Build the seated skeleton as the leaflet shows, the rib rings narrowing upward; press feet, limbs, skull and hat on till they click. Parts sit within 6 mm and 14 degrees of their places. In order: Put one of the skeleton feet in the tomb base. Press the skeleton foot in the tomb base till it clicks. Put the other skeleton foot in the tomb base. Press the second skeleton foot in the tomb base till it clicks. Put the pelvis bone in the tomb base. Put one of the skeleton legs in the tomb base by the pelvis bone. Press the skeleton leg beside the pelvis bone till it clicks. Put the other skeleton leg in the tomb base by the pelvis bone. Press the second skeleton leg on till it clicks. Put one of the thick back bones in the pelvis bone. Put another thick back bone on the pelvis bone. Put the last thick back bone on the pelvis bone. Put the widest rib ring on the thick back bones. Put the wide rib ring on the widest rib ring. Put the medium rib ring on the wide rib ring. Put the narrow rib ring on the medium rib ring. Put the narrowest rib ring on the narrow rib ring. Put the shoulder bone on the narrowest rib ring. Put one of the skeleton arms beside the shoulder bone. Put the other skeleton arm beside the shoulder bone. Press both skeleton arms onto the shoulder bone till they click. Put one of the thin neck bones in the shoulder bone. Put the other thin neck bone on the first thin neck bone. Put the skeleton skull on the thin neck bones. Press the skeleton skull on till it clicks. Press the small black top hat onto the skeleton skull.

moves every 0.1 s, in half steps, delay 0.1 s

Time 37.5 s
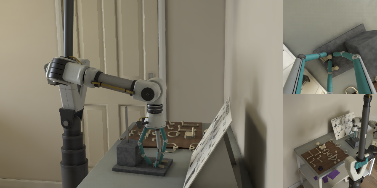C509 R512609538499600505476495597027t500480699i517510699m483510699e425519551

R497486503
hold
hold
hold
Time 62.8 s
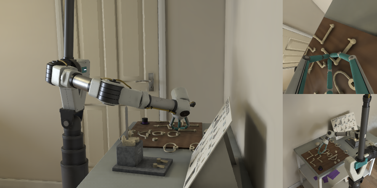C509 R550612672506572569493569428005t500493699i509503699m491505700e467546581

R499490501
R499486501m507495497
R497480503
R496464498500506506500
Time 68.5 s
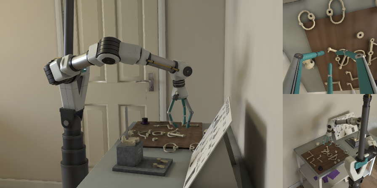C509 R550598634508599510435498576044t500472700i525514699m475514700e468502587

R501514504487492509500t500518494i478487492m522487492
R499506501t500502500i498499500m502499500
Rt500509498i489494497m511493497
Rt500492503i509506504m490505504
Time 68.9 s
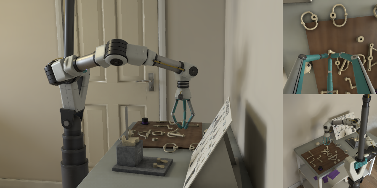C509 R551601633500600500430500572007t500488696i508504695m492504695e473504594

hold
hold
Rm497502501
hold
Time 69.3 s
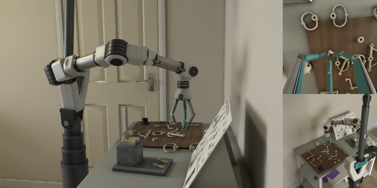C509 R551602633500600500430500572026t500480699i517510699m483510699e473504594

hold
R490490506506508495500t500494500i506503500m495504500
R481484512512518489500t500488500i511506500m490506500
R474478513518526484500t500484500i515508500m486508500
R472476514521530481500t500483500i515509500m485509500
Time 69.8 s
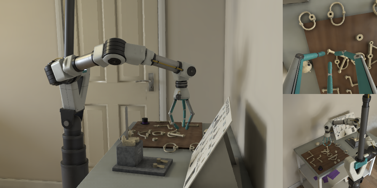C509 R549600634504600504435499576044t500471699i524514699m476514699e471503592

R472474514525532480500t500483500i515509500m485509500
R472476517527534482500t500483500i515509500m484509500
R473480518528532483500t500483500i516509500m484509500
R476490521528532486500t500483500i516509500m484509500
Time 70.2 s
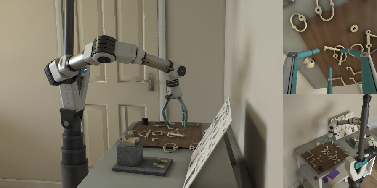C509 R546596637517597516450494587088t500449699i544525699m456525700e462500580

R485506519525526489500t500484500i514508500m486508500
R493516517519520491500i509505500
R499516511512512495500
hold
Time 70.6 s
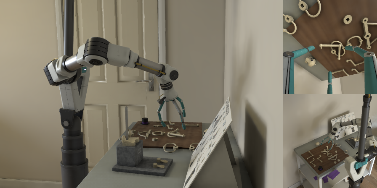C509 R544597641527593526463485592125t500430699i560534699m440534700e455502573

R498502504
R497500503501500499500
hold
hold
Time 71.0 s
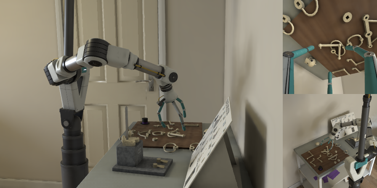C509 R544598641528592527464483592126t500430699i560535699m440535700e455503572

hold
R502512509
R508528512
R512540516
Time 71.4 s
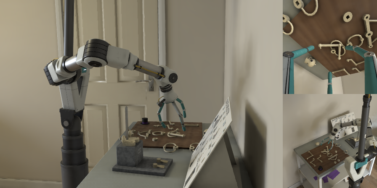C509 R544599642528592528464483592126t500430699i560535699m440535700e455503572

R512542516
R510538515499500499500
R508530512
R505520509
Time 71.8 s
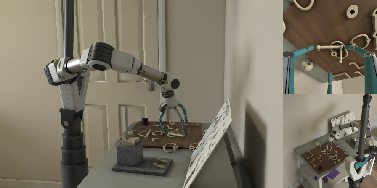C509 R547607644528592527464484592126t500430699i560535699m440535700e459507574

hold
hold
hold
Rt500503500i499500500m502499500
Rt500509500m507496500
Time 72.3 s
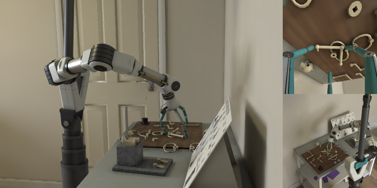C509 R547609644528592527464484592126t500430699i561535699m440535700e460508575

Rt500502500i497498500m502499500
Rt500503501i491495501m505497501
hold
Rt500507500i491494501m507496500
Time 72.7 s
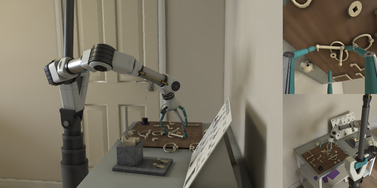C509 R547609644528592527464484592118t500434700i558534699m444532700e460508575

Ri494496500m506497499
Rt500506500i494496500m506497500
Rt500507500i493496500m506496500
Ri495497500
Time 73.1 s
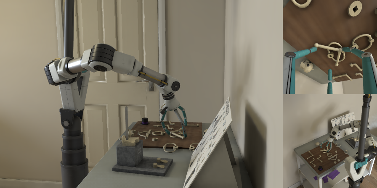C509 R547609644529592527464484592101t500441700i549528700m452528700e460508575

Rt500503500i498499500m501499500
Rt500495500i506503500m494504500
hold
hold
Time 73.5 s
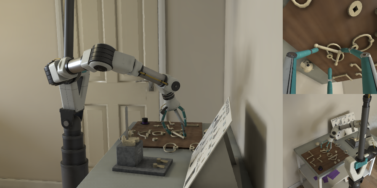C509 R547609644529592527464484592094t500445700i546527700m454526700e460508575

hold
R499496501t500498500i502501500m499501500
R499492501t500495500i503502500m497501500
R499486501
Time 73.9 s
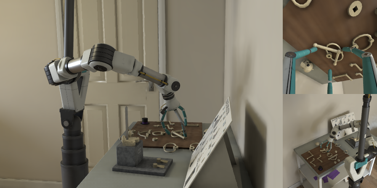C509 R547609644529592527464484592105t500441700i551529700m449530700e460508575

R498480504t500498500
R498474504
R498466504
R499460501t500501500
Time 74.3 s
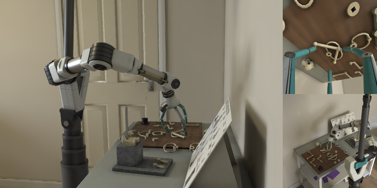C509 R547605644529592527464484592110t500438700i553531700m447530700e459507575

R499456501
R497462503
R498470504
R498482504
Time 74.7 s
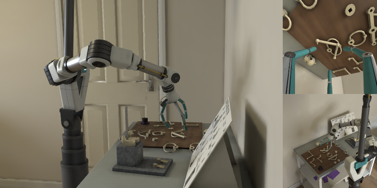C509 R547599644529592527464484592109t500439700i553531700m447530700e458504575

hold
hold
hold
R501494489495504510500t500502500i499499500m502499500
R504490475490510519500t500508500i494496500m507497500
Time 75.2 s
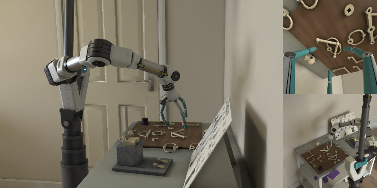C509 R547597644529592527464484592109t500439700i553531700m447530700e458503575

R506486465483514529500t500511500i491494500m510495500
R507486462479518534500t500511500i490495500m510494500
R507490462478518535500t500512500i490495500m510494500
R508498464477520534500t500512500i490494500m510494500e550512557
